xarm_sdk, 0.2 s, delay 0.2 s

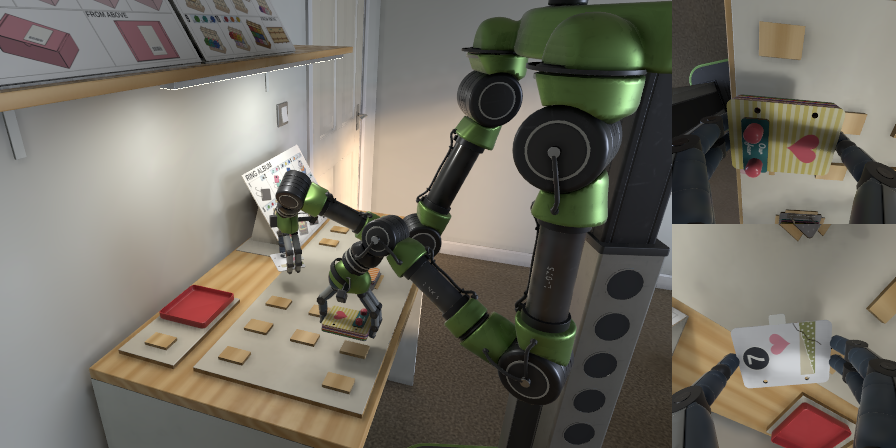R 560 -251 914, 0 1 -100, -42 91 1, 98, tips 0 -58 146, 12 57 147, -12 57 147. L 383 36 914, 0 0 -100, 96 -28 0, 97, tips 0 58 146, 12 -57 147, -12 -57 147. Base. Camera 373 867 1515, 4 -91 -40, -100 -5 1
right.set_servo_cartesian([560.1, -250.7, 914.3, 179.4, 0.4, -155.4])
right.set_gripper_position(660)
right.move_thumb(0.0, -58.0, 145.5)
right.move_index(11.5, 57.0, 146.7)
right.move_middle(-11.5, 57.0, 146.8)
left.set_servo_cartesian([382.8, 36.1, 913.9, -179.9, 0.1, 73.7])
left.set_gripper_position(654)
left.move_thumb(0.0, 57.5, 145.7)
left.move_index(11.5, -56.7, 146.9)
left.move_middle(-11.5, -56.6, 146.9)
base.move(0.0, 0.0, 0.0)

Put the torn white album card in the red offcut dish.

right.set_servo_cartesian([559.7, -250.9, 914.3, 179.4, 0.5, -155.5])
right.set_gripper_position(561)
right.move_thumb(0.0, -52.5, 146.3)
right.move_index(11.5, 53.2, 147.4)
right.move_middle(-11.5, 53.2, 147.4)
left.set_servo_cartesian([382.7, 36.0, 914.3, -179.9, 0.1, 73.7])
left.set_gripper_position(557)
left.move_thumb(0.0, 48.1, 146.6)
left.move_index(11.5, -49.0, 147.8)
left.move_middle(-11.5, -49.0, 147.8)
base.move(30.9, 107.3, 0.1)
